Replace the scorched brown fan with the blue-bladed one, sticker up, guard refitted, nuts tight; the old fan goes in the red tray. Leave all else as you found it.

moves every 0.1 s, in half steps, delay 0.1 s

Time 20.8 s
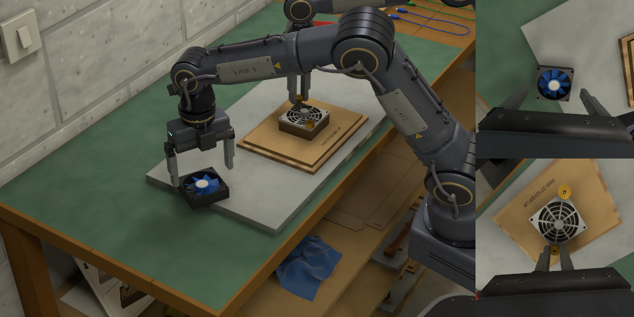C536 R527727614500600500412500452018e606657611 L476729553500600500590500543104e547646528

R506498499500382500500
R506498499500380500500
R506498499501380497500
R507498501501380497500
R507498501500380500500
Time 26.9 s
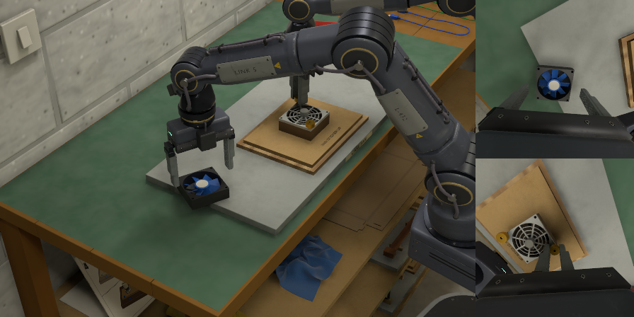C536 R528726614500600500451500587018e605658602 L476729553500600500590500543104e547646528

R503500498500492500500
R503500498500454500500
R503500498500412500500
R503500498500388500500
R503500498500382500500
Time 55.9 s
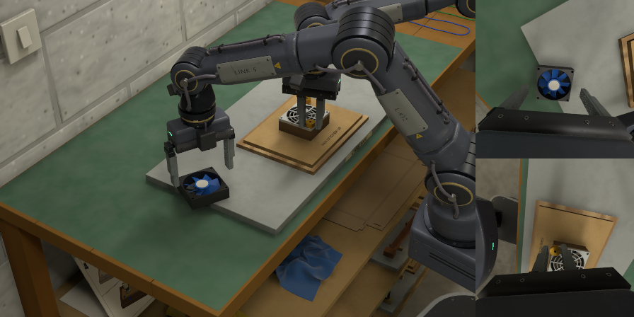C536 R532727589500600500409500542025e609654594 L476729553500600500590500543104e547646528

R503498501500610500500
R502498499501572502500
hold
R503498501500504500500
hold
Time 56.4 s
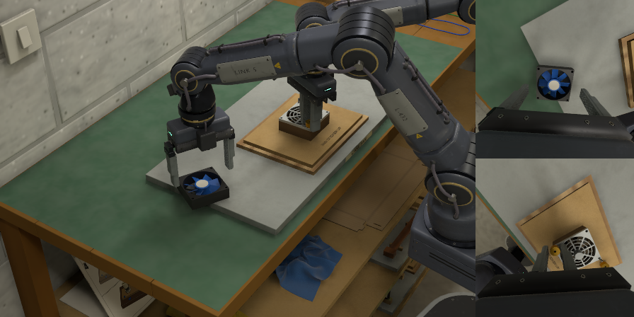C536 R532727589500600500452500588025e610655589 L476729553500600500590500543104e547646528

hold
R503500498500500500475
hold
hold
R503498501
hold
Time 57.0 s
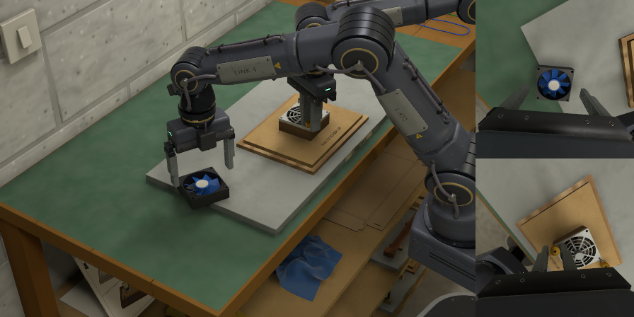C536 R532727589500600500452500588025e609655589 L476729553500600500590500543104e547646528

hold
R503498501500492500500
R503498501500452500500
R503498501500410500500
R504498500500390500500
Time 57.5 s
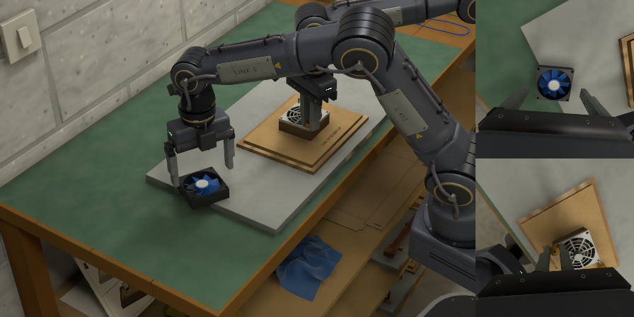C536 R532727589500600500441500580018e609655590 L476729553500600500590500543104e547646528

R504498500500382500500
R504498500500382500500
R504498500500382500500
R504498500500382500500
R504498500500380500500
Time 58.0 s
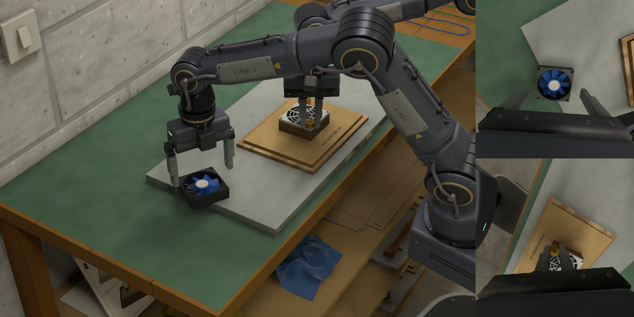C536 R532727589500600500400500493018e609654597 L476729553500600500590500543104e547646528

R504498500500382500500
R504498500500384500500
R504498500500380500500
R504498500500382500500
R504498500500384500500
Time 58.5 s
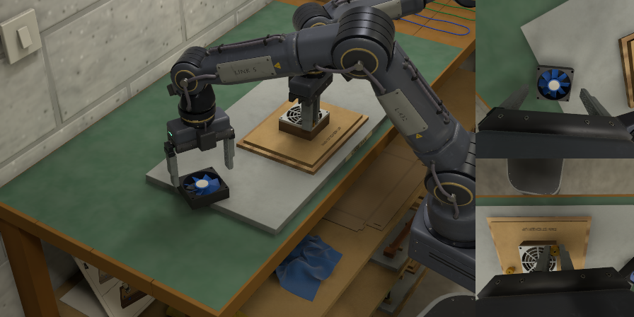C536 R532727589499600500458500409018e608654604 L476729553500600500590500543104e547646528

R504498500500384500500
R504498500502382499500
R504498500502382499500
R504498500500382500500
R505498502500382500500
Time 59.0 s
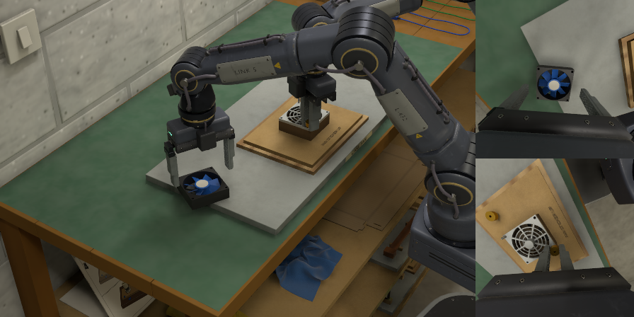C536 R532727589500600500557500418018e607656611 L476729553500600500590500543104e547646528

R505498502500380500500
R505498502502382499500
R505498502502384499500
R504498500500382500500
R503498501500380500500
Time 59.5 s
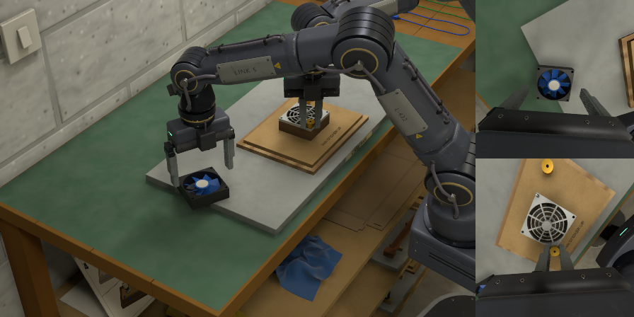C536 R532727589500600500600500507018e605659617 L476729553500600500590500543104e547646528

R503498501500382500500
R503498501500382500500
R503498501500390500500
R503498501500428500500
R503498501500472500500
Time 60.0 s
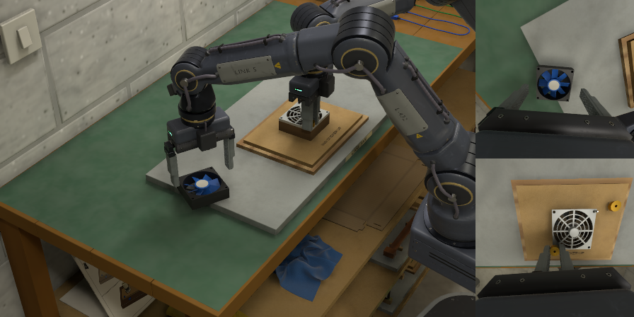C536 R532727589500600500544500590018e603662622 L476729553500600500590500543104e547646528

hold
hold
R503498501500500500510
R503498501500500500507
hold
hold
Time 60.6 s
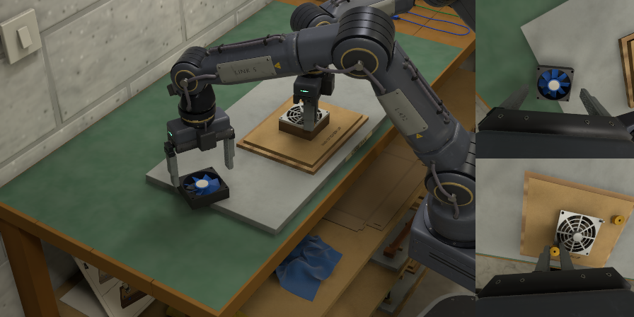C536 R532727589500600500533500595020e603663622 L476729553500600500590500543104e547646528

R504498500500508500500
R504498500500546500500
R503498498500588500500
R502498499500612500500
R502498499500618500500
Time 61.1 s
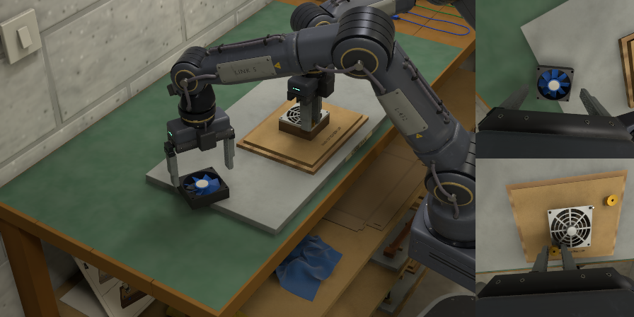C536 R532727589500600500568500573025e604662621 L476729553500600500590500543104e547646528

R503498501500618500500
R504498500500620500500
R504498500500618500500
R502498499500618500500
R502500499500618500500
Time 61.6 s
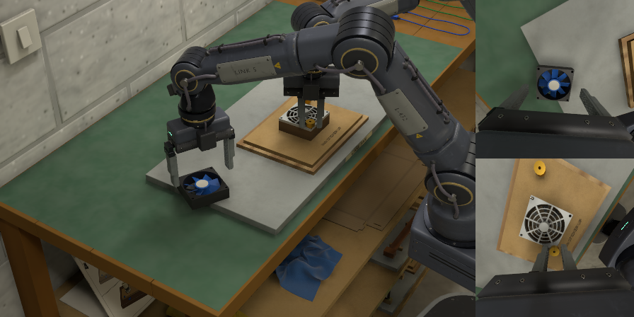C536 R532727589500600500597500478025e606658616 L476729553500600500590500543104e547646528

R503500501500618500500
R504498500500620500500
R503498501500618500500
R503498501500618500500
R503498501500616500500
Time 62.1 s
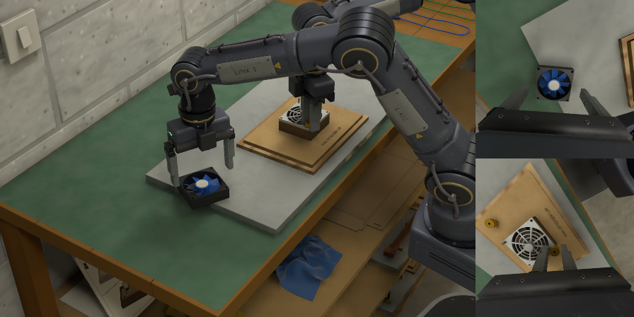C536 R532727589500600500529500404025e607656609 L476729553500600500590500543104e547646528

R503498498500616500500
R503498501500616500500
R503498501500616500500
R503498501500618500500
R502498499500616500500
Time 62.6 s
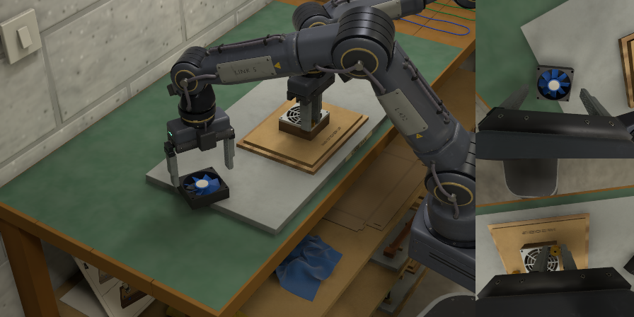C536 R532727590500600500431500427025e608654603 L476729553500600500590500543104e547646528

R502498499500616500500
R504500500500616500500
R504500500500616500500
R503498501501616502500
R502498499501618502500
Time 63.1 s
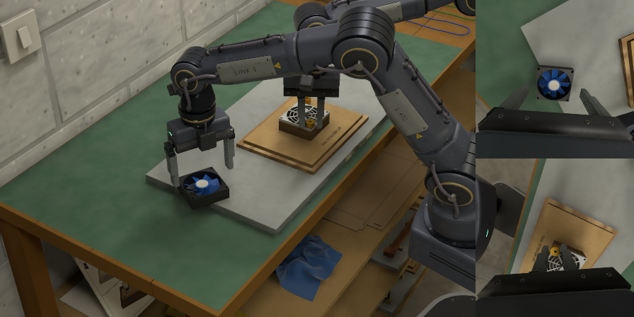C536 R532727589500600500403500523025e609654596 L476729553500600500590500543104e547646528

R502498499500616500500
R503498501500610500500
R503498501500570500500
hold
hold
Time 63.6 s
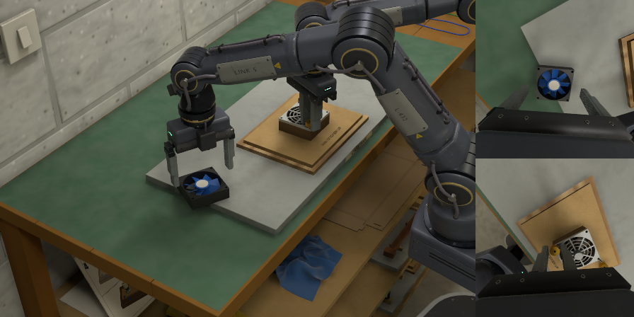C536 R532727589500600500451500587025e609655589 L476729553500600500590500543104e547646528

hold
R503498501500500500475
hold
hold
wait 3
R503500501501476502500
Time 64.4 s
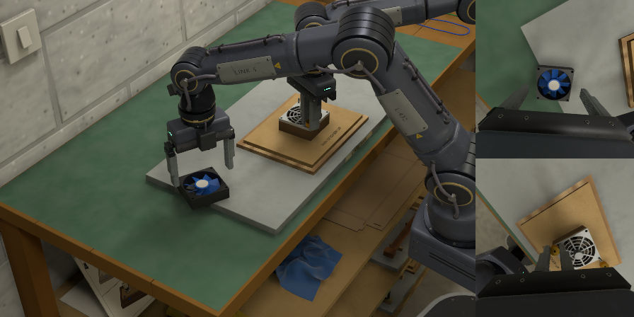C536 R532727589500600500452500587018e609655589 L476729553500600500590500543104e547646528

R504500500501430502500
R504500500500396500500
R504498500500384500500
R504498500500384500500
R504498500500382500500
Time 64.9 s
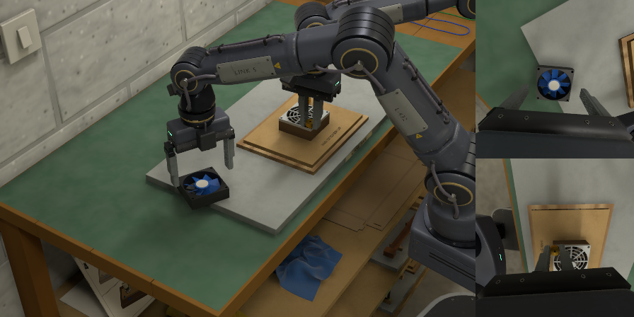C536 R532727589500600500410499543018e610654593 L476729553500600500590500543104e547646528

R504500500500380500500
R504500500500380500500
R504500500500382500500
R504500500500384500500
R504500500500380500500
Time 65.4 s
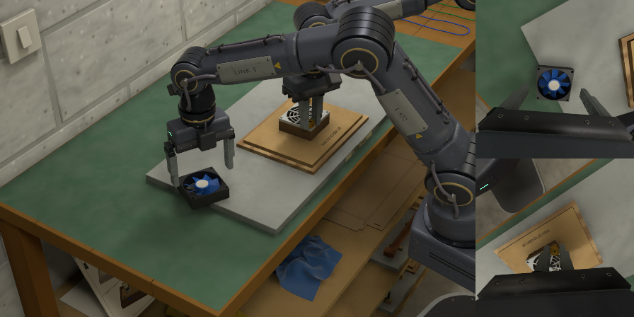C536 R532727589499600500417499444018e609654601 L476729553500600500590500543104e547646528

R504500500502382499500
R504500500502380499500
R504500500502382499500
R504500500500384500500
R504500500500384500500
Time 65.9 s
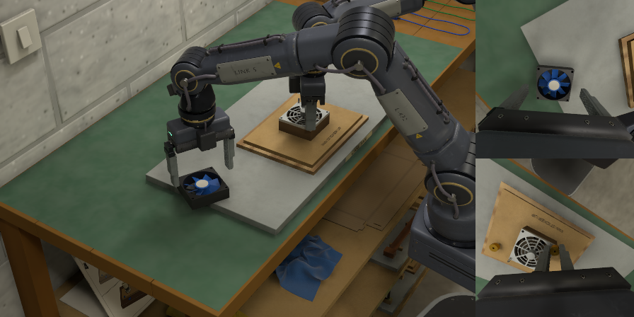C536 R532727589499600500509500400018e608655608 L476729553500600500590500543104e547646528

R504500500502384499500
R505500502502380499500
R505500502500382500500
R505500502500384500500
R505500502502384499500
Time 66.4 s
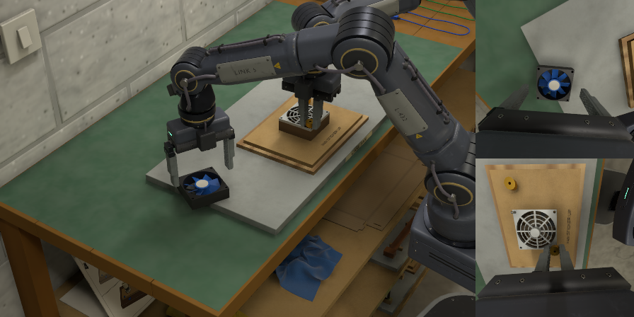C536 R532727589499600500591500458018e606657614 L476729553500600500590500543104e547646528

R504500500502380499500
R504500500500380500500
R503500501500380500500
R503500501500384500500
R503500501500382500500
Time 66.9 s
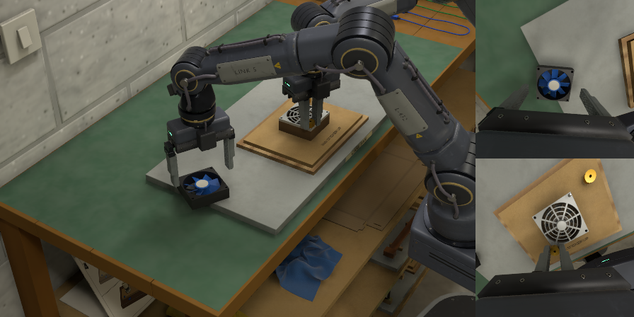C536 R532727589500600500582500557018e604661620 L476729553500600500590500543104e547646528

R503500501500408500500
R503500501500450500500
hold
hold
R503500501500500500500
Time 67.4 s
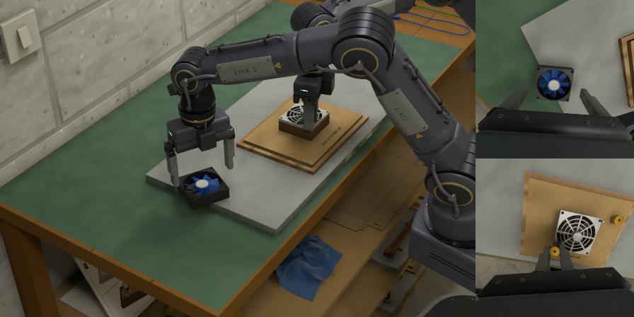C536 R532727589500600500533500594018e603663623 L476729553500600500590500543104e547646528

hold
hold
R503500501500500500510
R503500501500500500507
hold
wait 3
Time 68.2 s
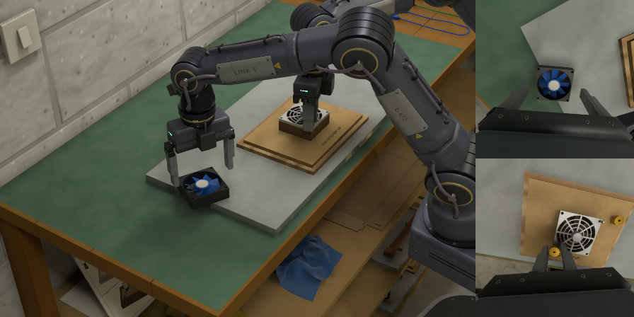C536 R532727590500600500533500595025e603663623 L476729553500600500590500543104e547646528

R504496500500526500500
R504498500500570500500
R502498499500602500500
R502498499500616500500
R502498499501618502500
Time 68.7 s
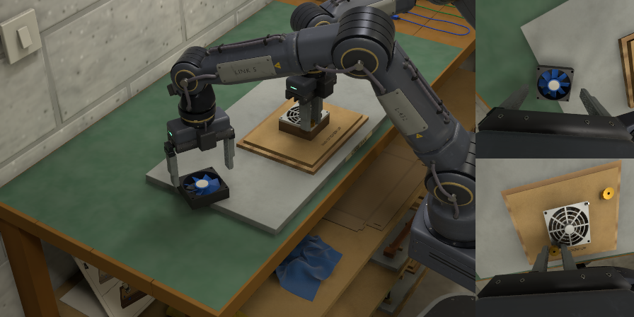C536 R532727589500600500575500566025e604661621 L476729553500600500590500543104e547646528

R503498501500618500500
R504498500500616500500
R503498501500618500500
R504498500500618500500
R503498501500618500500
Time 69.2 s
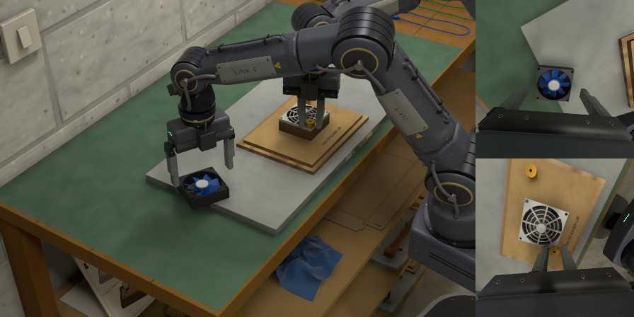C536 R532727589500600500594500467025e606658615 L476729553500600500590500543104e547646528

R503498501500616500500
R502498499500616500500
R502498499500618500500
R502498499500616500500
R503498501500618500500
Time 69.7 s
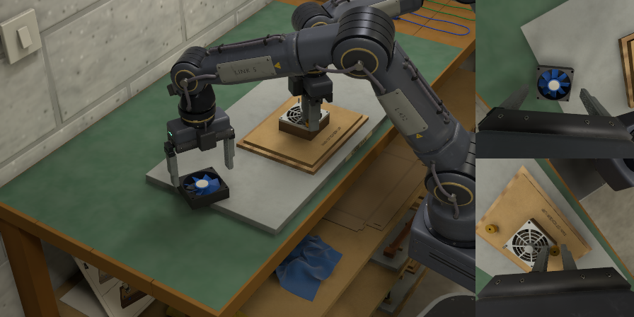C536 R532727589500600500519500402025e607656609 L476729553500600500590500543104e547646528

R504500500500616500500
R504498500500618500500
R503498501500618500500
R503498501500616500500
R503500501501618502500
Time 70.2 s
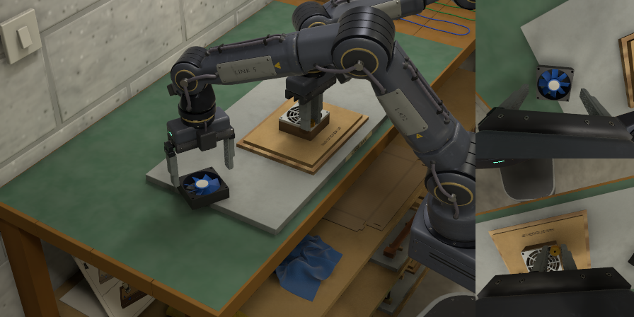C536 R532727590500600500425500434025e608654602 L476729553500600500590500543104e547646528

R503500501501618502500
R503498498498616501500
R502498499498592501500
R502498499500546500500
R503498501500514500500
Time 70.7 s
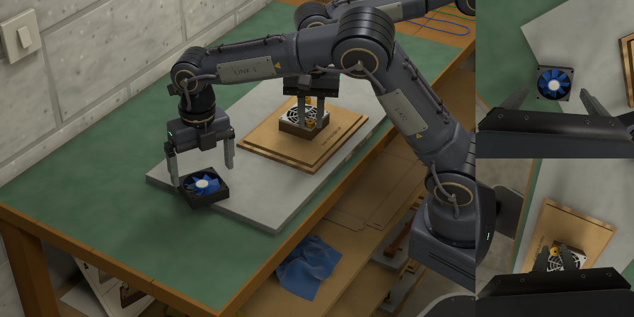C536 R532727589500600500402500521025e609654595 L476729553500600500590500543104e547646528

hold
hold
R503500501500500500475
hold
hold
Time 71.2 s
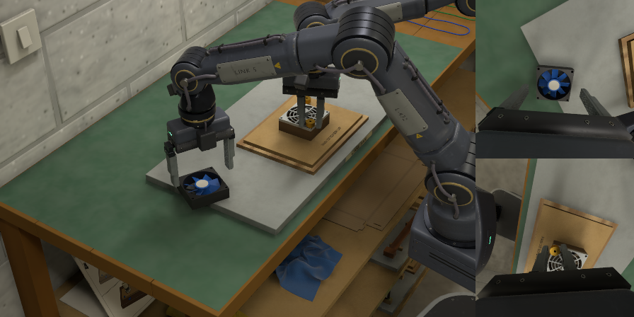C536 R532727589500600500403500523025e609654595 L476729553500600500590500543104e547646528

hold
hold
hold
R504498500501474502500
R504498500501432502500
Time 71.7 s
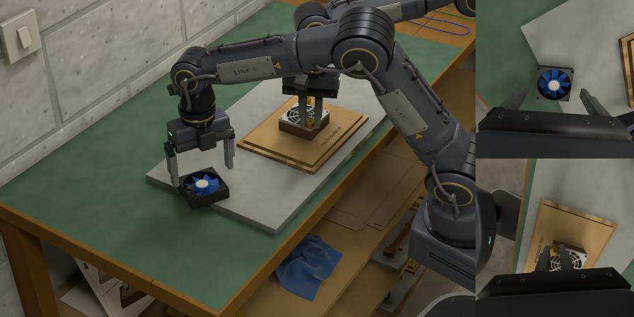C536 R532727590500600500402500522018e609654595 L476729553500600500590500543104e547646528

R504498500500398500500
R504498500500384500500
R504498500500380500500
R504498500500384500500
R504498500500382500500
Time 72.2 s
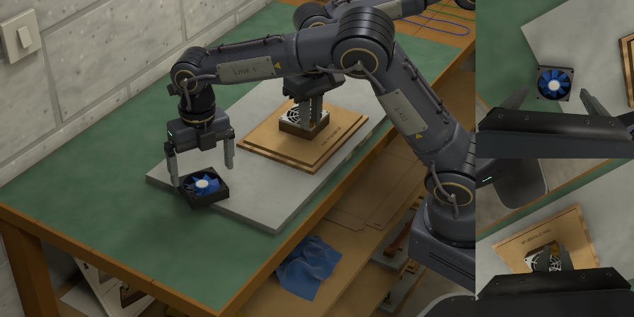C536 R532727589499600500423500436018e609654601 L476729553500600500590500543104e547646528

R504498500500384500500
R504498500500384500500
R504498500502384499500
R504498500502382499500
R504498500500380500500
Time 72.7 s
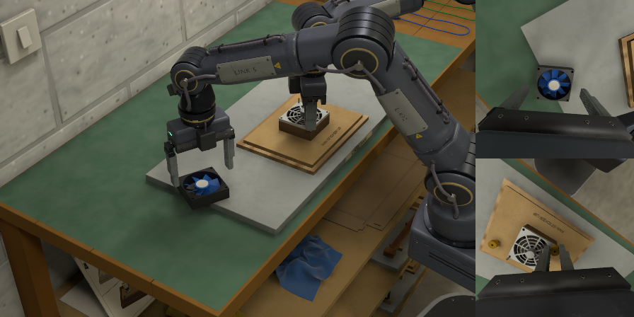C536 R532727589500600500515500401018e608655607 L476729553500600500590500543104e547646528

R505498502500384500500
R505498502500384500500
R505498502500382500500
R505498502500386500500
R505498502500386500500
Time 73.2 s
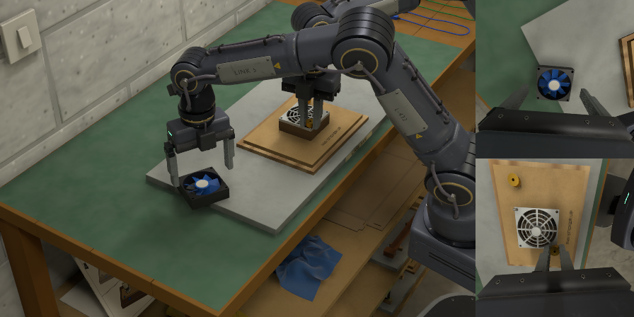C536 R532727589500600500593500463018e606657614 L476729553500600500590500543104e547646528

R505498502501384502500
R504498502501384502500
R504498502500384500500
R504498502500384500500
R503498501500382500500
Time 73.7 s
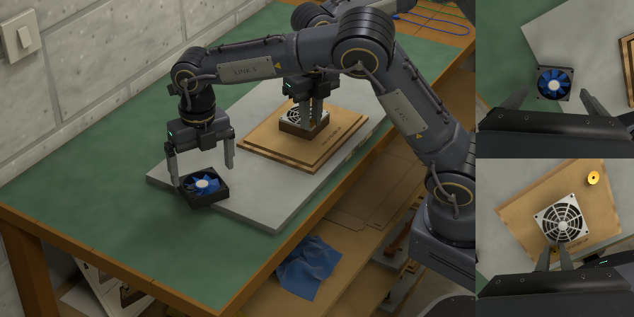C536 R532727589500600500580500560018e604660619 L476729553500600500590500543104e547646528

R503496501501408502500
R503492501501452502500
R503490501
hold
hold
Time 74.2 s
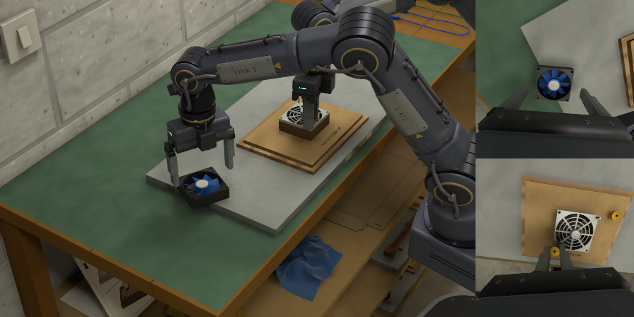C536 R532725589499600500539500592018e604662622 L476729553500600500590500543104e547646528

hold
R503498501500500500500
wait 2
R503488501500516500500
R503480498500538500500
R499476489500568500500
R492480474500590500500
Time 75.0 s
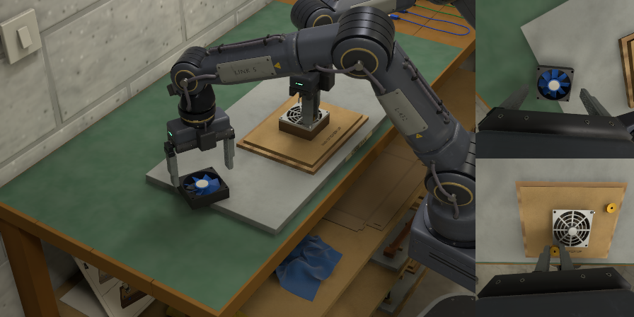C536 R532723589500600500555500584018e604661621 L476729553500600500590500543104e547646528

R484488461500602500500
R480496452500604500500
R483506457500606500500
R488516467500606500500
R496530484500606500500
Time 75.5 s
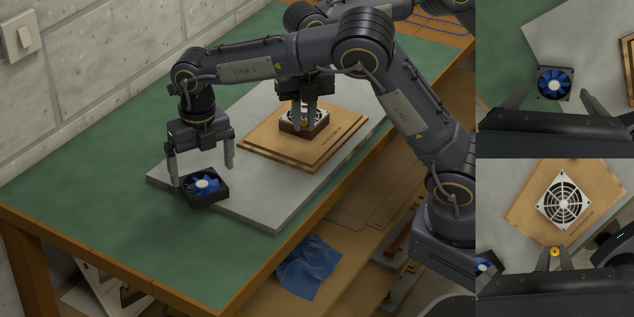C536 R527722579500600500600500508018e601663609 L476729553500600500590500543104e547646528

R502542495500604500500
R503548501500606500500
R504544500498602501500
R504532500498580501500
R503520501501554502500
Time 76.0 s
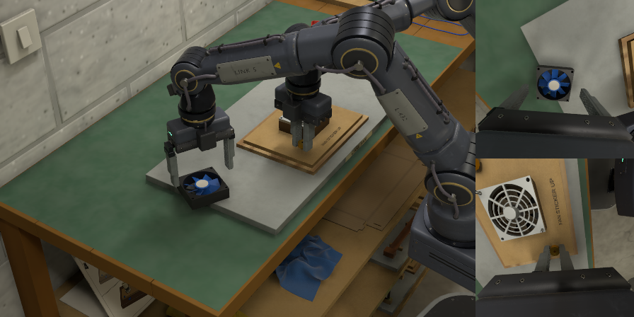C536 R527733578500600500567500426018e600663605 L476729553500600500590500543104e547646528

R501508502500528500500
R502502499500510500500
R503498501
hold
R503498501500500500516
